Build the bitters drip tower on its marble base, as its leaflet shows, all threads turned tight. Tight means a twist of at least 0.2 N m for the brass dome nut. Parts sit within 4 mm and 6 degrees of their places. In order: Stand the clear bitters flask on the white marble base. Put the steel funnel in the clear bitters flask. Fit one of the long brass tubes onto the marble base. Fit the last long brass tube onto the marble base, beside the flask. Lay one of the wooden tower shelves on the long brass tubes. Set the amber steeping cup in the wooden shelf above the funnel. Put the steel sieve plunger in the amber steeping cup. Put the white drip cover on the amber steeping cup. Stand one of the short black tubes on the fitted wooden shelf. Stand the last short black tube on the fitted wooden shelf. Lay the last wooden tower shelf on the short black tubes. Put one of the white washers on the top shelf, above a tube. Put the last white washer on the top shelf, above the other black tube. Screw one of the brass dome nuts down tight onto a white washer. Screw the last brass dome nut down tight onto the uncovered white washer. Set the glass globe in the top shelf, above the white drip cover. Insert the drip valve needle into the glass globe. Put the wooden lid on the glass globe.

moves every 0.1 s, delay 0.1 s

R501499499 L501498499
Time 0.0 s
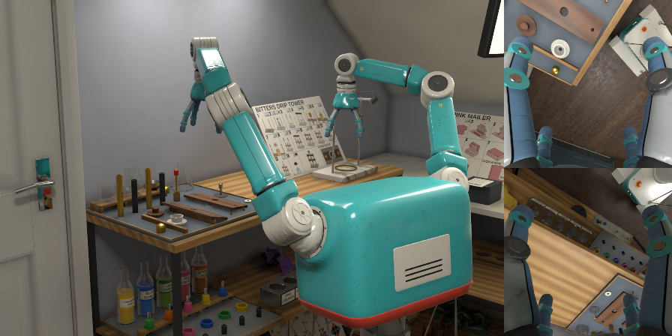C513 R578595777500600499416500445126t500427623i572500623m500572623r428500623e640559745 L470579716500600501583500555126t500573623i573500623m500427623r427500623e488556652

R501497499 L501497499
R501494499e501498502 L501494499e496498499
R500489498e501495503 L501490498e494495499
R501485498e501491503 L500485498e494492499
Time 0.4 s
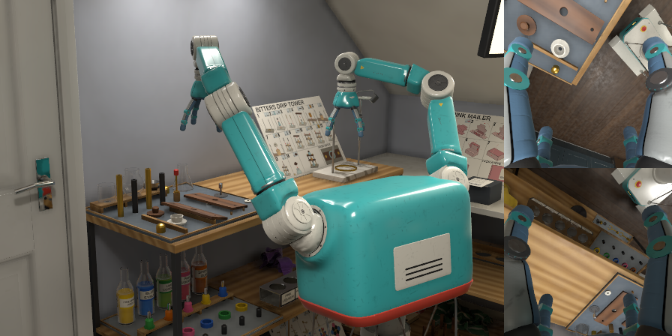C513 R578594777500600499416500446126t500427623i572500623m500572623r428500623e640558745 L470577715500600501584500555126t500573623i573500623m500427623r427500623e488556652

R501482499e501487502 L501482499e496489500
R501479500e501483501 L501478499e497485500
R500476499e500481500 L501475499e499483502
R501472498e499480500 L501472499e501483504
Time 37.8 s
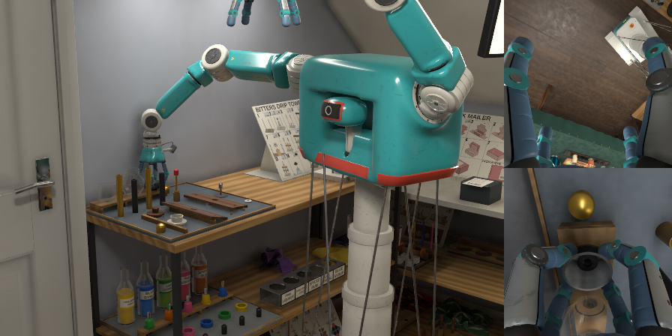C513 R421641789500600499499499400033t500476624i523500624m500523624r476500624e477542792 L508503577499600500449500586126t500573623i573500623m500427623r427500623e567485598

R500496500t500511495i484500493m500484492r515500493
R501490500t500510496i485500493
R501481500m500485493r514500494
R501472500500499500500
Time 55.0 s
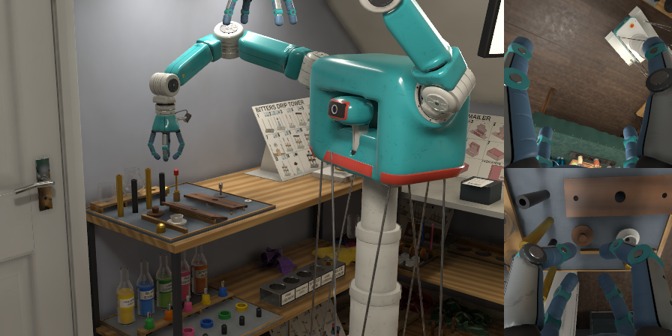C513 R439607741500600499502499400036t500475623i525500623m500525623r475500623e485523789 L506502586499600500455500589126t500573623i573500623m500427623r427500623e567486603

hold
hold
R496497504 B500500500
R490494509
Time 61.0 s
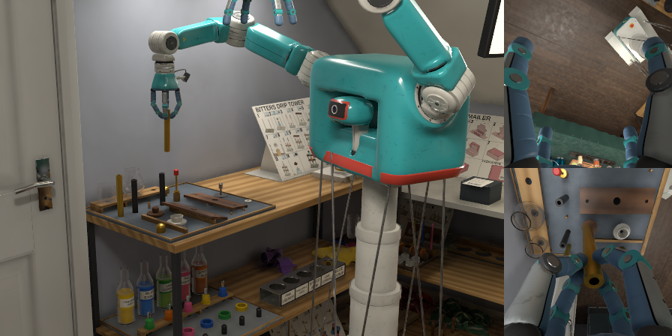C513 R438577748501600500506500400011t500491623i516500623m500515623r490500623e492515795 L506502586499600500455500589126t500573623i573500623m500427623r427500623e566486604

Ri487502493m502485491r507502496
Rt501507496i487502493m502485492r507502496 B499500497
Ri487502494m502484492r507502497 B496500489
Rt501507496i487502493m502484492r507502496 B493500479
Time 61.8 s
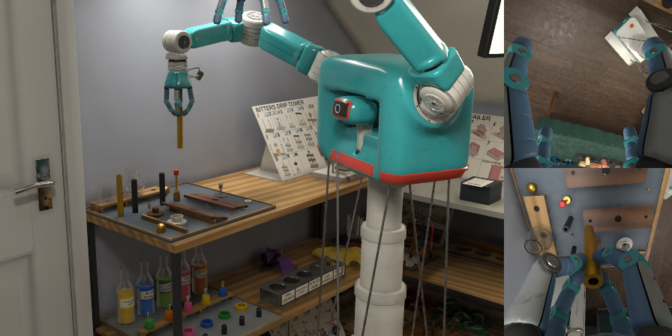C513 R449577763501600500497500400011t500490623i516500623m500515623r490500623e507515805 L501502595499600500464500593126t500573623i573500623m500427623r427500623e563486607

Rt501507496i487502493m503484491r507502496 B478496430
R501498502t501507496i487502493m503484491r507502496 L501499501 B476494420
Rt501507496i487502493m503484491r507502496 B475493410
R502498501i487502494m503484492r507502497 L501498501 B474492400
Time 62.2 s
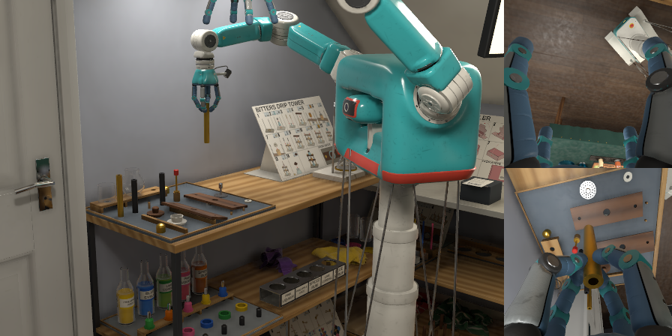C513 R469577786501600500482500402011t500490623i515500623m500515623r490500623e533515818 L496502612499600500478500598126t500573623i573500623m500427623r427500623e559486614

Ri487502494m503484492r507502497 B474490394
Rt501507497i487502494m503484492r507502497 L500499501500501500500 B475489393
Rt501507497i487502494m503484492r507502497 B476487395
Rt501507496i487502493m503484491r507502496 B477485399
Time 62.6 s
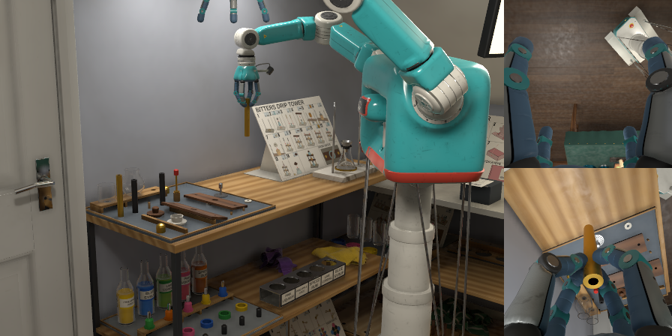C513 R503577812500600500461500408011t500490623i516500623m500515623r490500623e573515830 L491502637499600500500500600126t500573623i573500623m500427623r427500623e552486626

Rt501507496i487502493m503484491r507502496 B479483404
Rt501507496i487502493m503484491r507502496 B481481410
Rt501507496i487502493m503484491r506502497 B483479417
Rt501507496i487502494m503484492r506502497 B485478427
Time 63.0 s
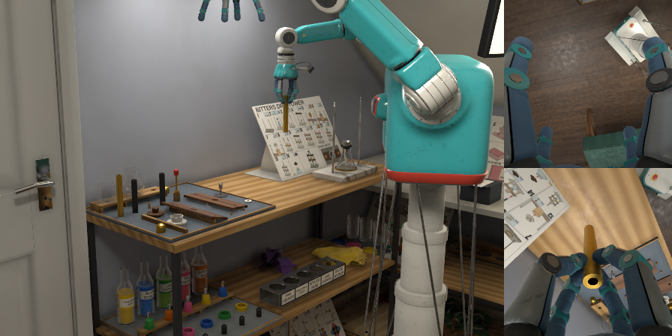C513 R536577829500600500444500417011t500490623i515500623m500515623r490500623e608515833 L490502660499600500520500598126t500573623i573500623m500427623r427500623e548486637

R499499499t501507496i487502494m503484492r506502497 B487476437
Rt501507496i487502494m503484492r506502497 B490475449
R499499500t501507496i487502493m503484491r506502497 L500499499 B494473463
R499499501t501507496i487502493m503484491r506502497 L500499500500499500500
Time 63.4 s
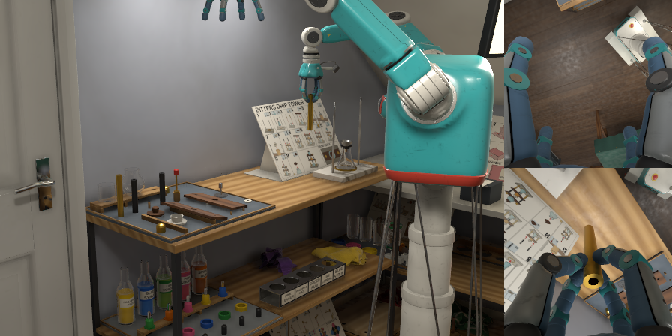C513 R558577837500600500434500425011t500490623i516500623m500515623r490500623e629515832 L490502675499600501533500595126t500573623i573500623m500427623r427500623e545486645

R498499500t501507496i487503493m503484491r506502497 L499499499
Rt501507497i487503494m503484492r506502497
Rt501507496i487503494m503484492r506502497
R502498499t501508496i487503494m503484492r506502497
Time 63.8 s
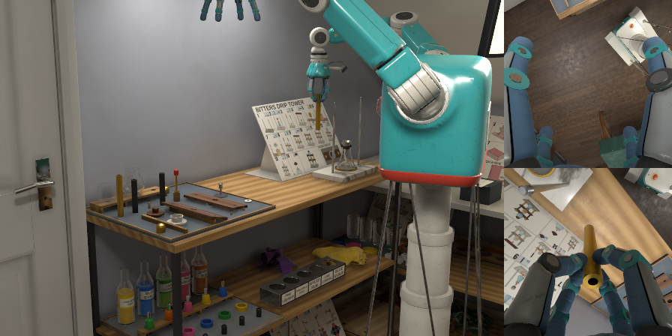C513 R562577840501600499430500428011t500490623i515500623m500515623r490500623e634515831 L488503680499600501536500593126t500573623i573500623m500427623r427500623e542486647

Rt501508496i487503493m503484491r506502497
Rt501507496i487503493m503483491r506502497
Rt501507496i487503493m503483491r506502497
Rt501507496i487503494m503484492r506502497
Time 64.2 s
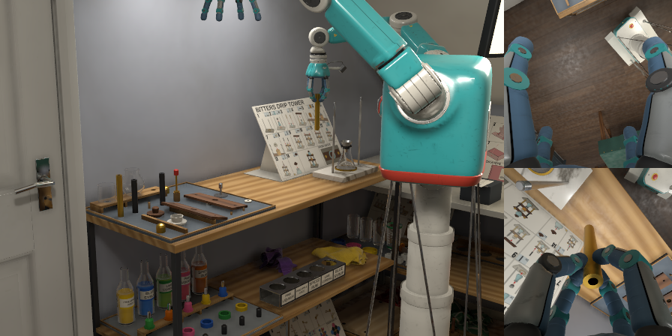C513 R561577839500600499431500428011t500490623i515500623m500515623r490500623e633515831 L489502680499600501535500594126t500573623i573500623m500427623r427500623e543486647

Rt501508496i487503494m503484492r506502497 B500500500
R502496501t501508496i487503494m503484491r506502497
R502491503t501507496i487503494m503483491r506502497
R512480507t501507496i487503494m503483491r506502497 L502499501
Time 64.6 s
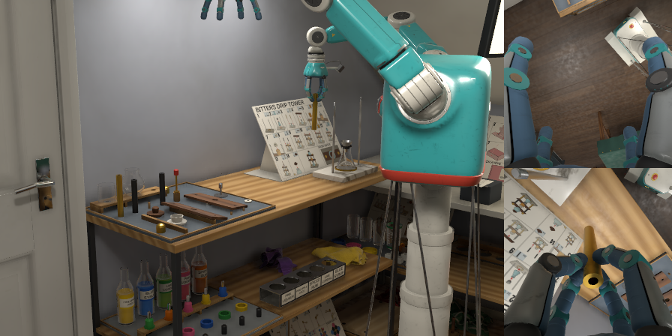C513 R560577839501600499431500427011t500490623i516500623m500515623r490500623e631515832 L488502679499600501534500594126t500573623i573500623m500427623r427500623e543486646

R521469511t501507496i487503493m503484491r506502497 L506496501
R522461515t501508496i487503493m503484491r506502497
R519457516500499500500t501507496i487503493m503483491r506502497
R517456517t501507496i487503494m503484492r506502497 L498500499
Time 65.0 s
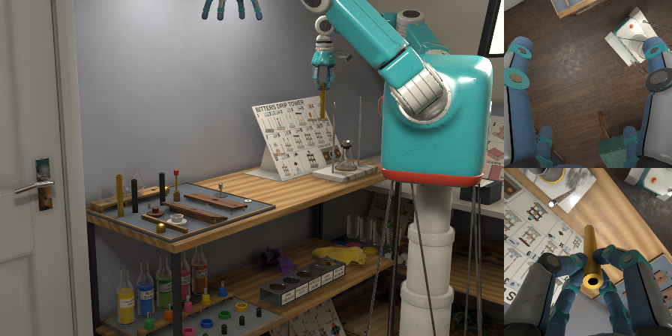C513 R568565844500600500431500427011t500490623i515500623m500515623r490500623e638513831 L490502680499600501535500594126t500573623i573500623m500427623r427500623e542486647

R520457516500499499500t501509495i486503493m503483491r508502496
R520464514t501508496i487503494m503484492r506502497 L504497498
R516476511500499500500t501507496i487503493m503484491r506502497 L503498497
R510492508t501507496i487503493m503484491r506502497
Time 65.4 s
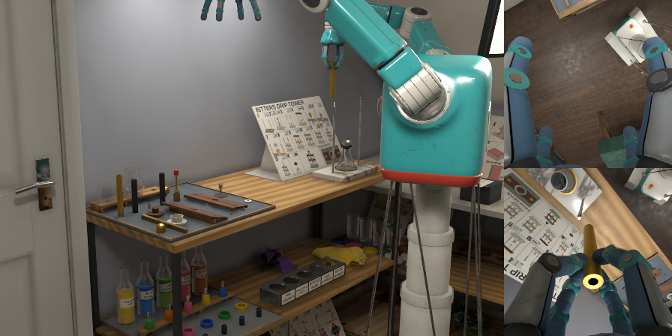C513 R576548851500600499432500427011t500490622i515500623m500515623r490500623e643511830 L489502680499600501535500594126t500573623i573500623m500427623r427500623e543486647

R506507506t501507496i487503494m503484491r506502497
R504513503t501507496i487503494m502484492r506502497
R503512501t501508496i487503494m502484492r506502497
R502507500t501507496i487503493m503484491r506502497
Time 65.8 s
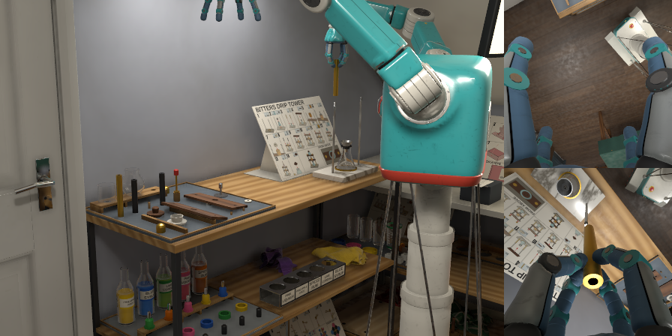C513 R579549854501600499433500426011t500490622i516500623m500515623r490500623e646512831 L489503679499600501535500594126t500573623i573500623m500427623r427500623e543486647

Rt501507496i487504494m502483491r506502497
Rt501507496i487504494m502483491r506502497
Rt501507496i487504494m502484491r506502497
Rt501507496i487504493m502484491r506502497
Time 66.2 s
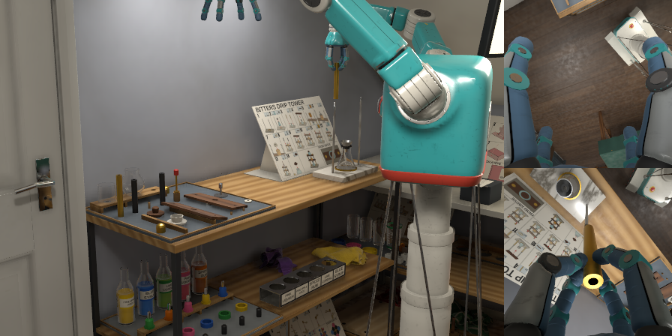C513 R579552854500600499432500426011t500490622i516500623m500515623r490500623e646513831 L489502679499600501535500594126t500573623i573500623m500427623r427500623e543486647

R500500500t501507496i487504493m502484491r506502497
R499502501t501507496i487504493m502484491r506502497
R499503502t501507496i487504494m502484492r506502497
R499503502t501507496i487504494m502484492r506502497
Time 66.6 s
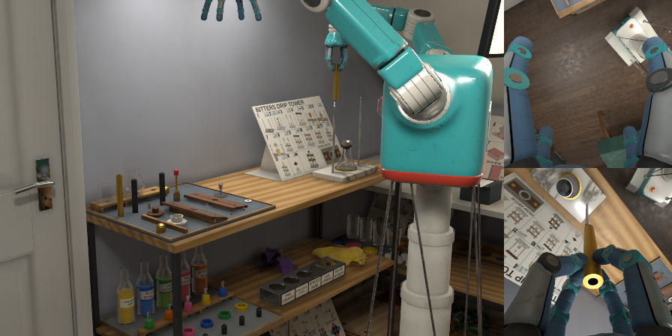C513 R579552854500600499432500426011t500490622i515500623m500515623r490500623e646513831 L489502679499600501535500594126t500573623i573500623m500427623r427500623e543486647

R499503501t501507496i487504494m502484492r506502497
R500503500t501507497i487504494m502483491r506502497
R501504500t501507497i487504494m502483491r506502497
R502504500t501507496i487504494m502483491r506502497
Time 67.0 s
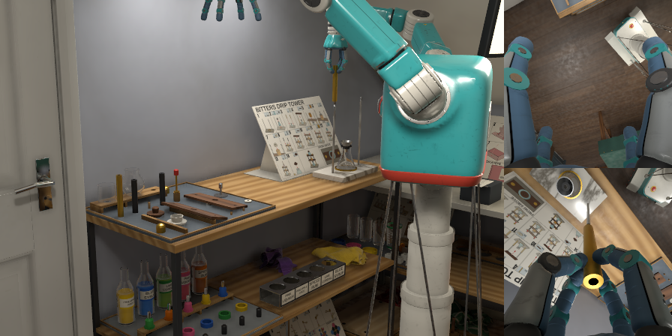C513 R578554855500600499432500426011t500490622i516500623m500515623r490500623e645513831 L489502679499600501535500594126t500573623i573500623m500427623r427500623e543486647

R501498500t501508496i486504493m503484491r507502497
R501498500t501508496i486504493m503483491r508502497
Rt501508496i486504493m503483491r508502497
Rt501509496i486504493m503483491r508502496
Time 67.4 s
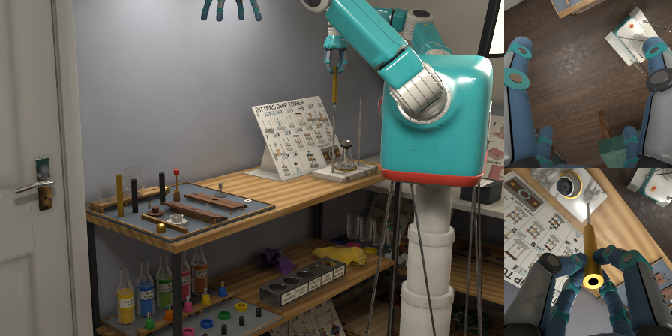C513 R578555855500600499432500426011t500490623i516500623m500515623r490500623e645514831 L489502679499600501535500594126t500573623i573500623m500427623r427500623e543486647

Rt501508496i486504493m503483491r507502496
Rt501508496i485504493m503483491r507502496
Rt501507496i487504494m503485492r506502497
R501497500t501507496i487504494m503485492r506502497
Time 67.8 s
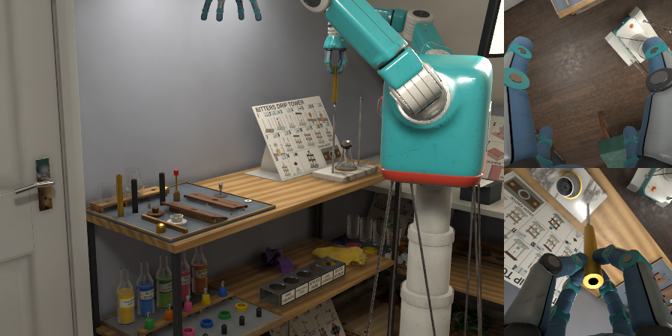C513 R578555855500600499432500426011t500491623i516500623m500515623r490500623e645514831 L489502679499600501535500594126t500573623i573500623m500427623r427500623e543486647

R501496500t501507496i487504494m503484492r506502497
R502496500t501507496i487504494m503484491r506502497
R502497500t501507496i487504494m503484491r506502497
R502500500t501507496i487504494m503484491r506502497
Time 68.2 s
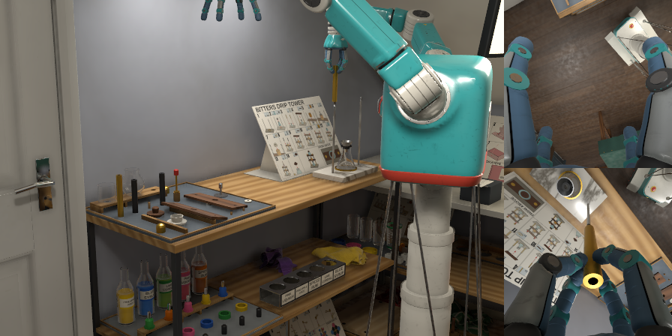C513 R579554855501600499432500426011t500490623i516500623m500515623r490500623e645513831 L489502679499600501535500594126t500573623i573500623m500427623r427500623e543486647

R501502500t501507496i487504494m503484492r506502497
R501504500t501508496i487504494m503484492r506502497
R501504500t501508496i487504494m503484492r506502497
R501504500t501507496i487504494m503483491r506502497
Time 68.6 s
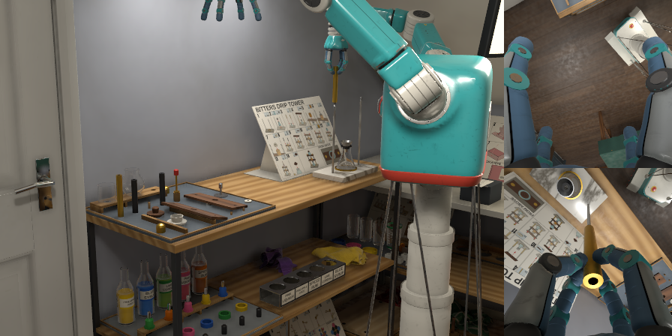C513 R579555855500600499432500426011t500490623i516500623m500515623r490500623e646514831 L489502679499600501535500594126t500573623i573500623m500427623r427500623e543486647

R501504500t501507496i487504494m503483491r506502497
R501504500t501507496i487504494m503483491r506502497
R501503499t501507496i487504494m503483491r506502497
R501504499500499500500t501507496i487504494m503483491r506502497
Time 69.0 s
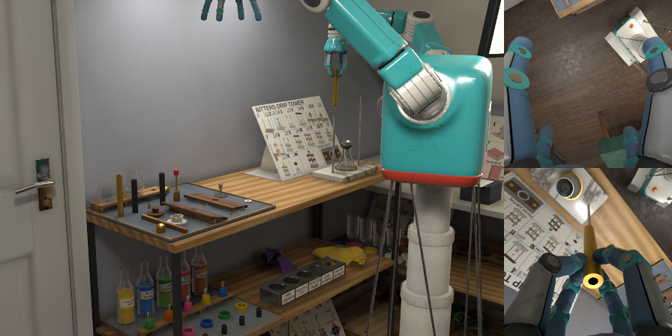C513 R579557855500600499432500426011t500490623i516500623m500515623r490500623e646514831 L489502679499600501535500594126t500573623i573500623m500427623r427500623e543486647

R501504500t501507496i487504493m503483491r506502497
R501498500t501508496i486504493m503483491r507502497
R501498500t501509495i485504492m503482490r509502495
Rt501509495i485504492m503482490r509502495
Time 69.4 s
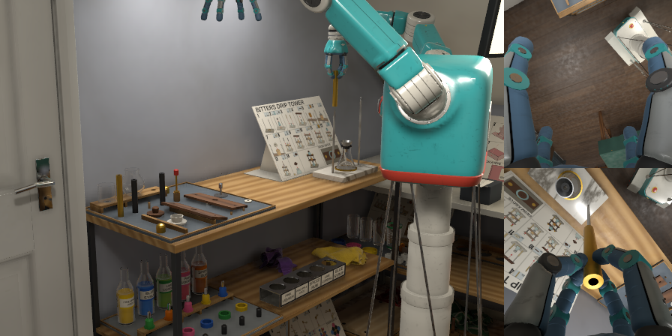C513 R579558855500600499433500426011t500490623i515500623m500515623r490500623e646515832 L489502679499600501535500594126t500573623i573500623m500427623r427500623e543486647

Rt501509495i486504492m503483490r509502495
Rt501509495i487504493m503483490r508502496
Rt501509495i486504493m503483490r508502496
Rt501508496i487504494m503483491r507502497
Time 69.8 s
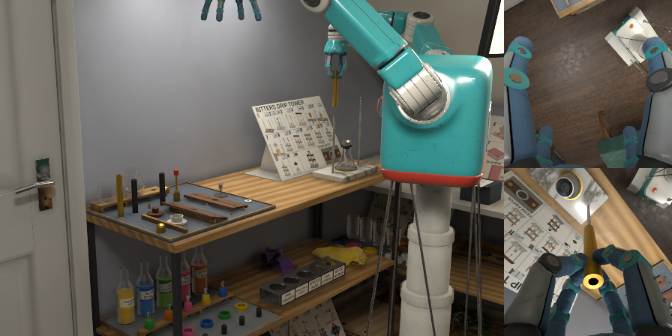C513 R579558855500600499433500426011t500491622i516500623m500515623r490500623e646515832 L489502679499600501535500594126t500573623i573500623m500427623r427500623e543486647

R500499499t501507496i488504494m503485492r506502497
R500500498t501507496i487504494m503485492r506502497
Rt501507496i487504494m503485492r506502497
R503500499t501507496i487504494m503484492r506502497
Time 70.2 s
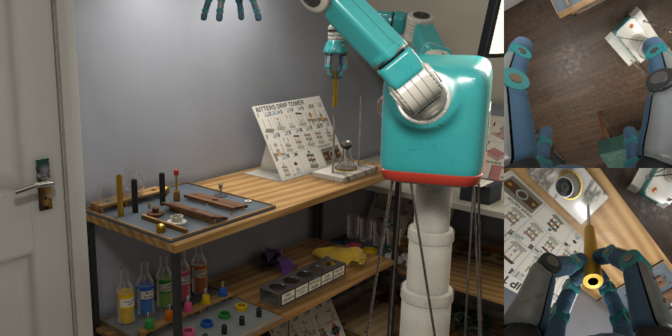C513 R579559855501600499433500426011t500490623i516500623m500515623r490500623e646515832 L489502679499600501535500594126t500573623i573500623m500427623r427500623e543486647

R503500501t501507497i487504494m503484492r506502497
R502500502t501507497i487504494m503484492r506502497
R500500502t501507496i487504494m503483491r506502497
R498500501t501507496i487504494m503483491r506502497
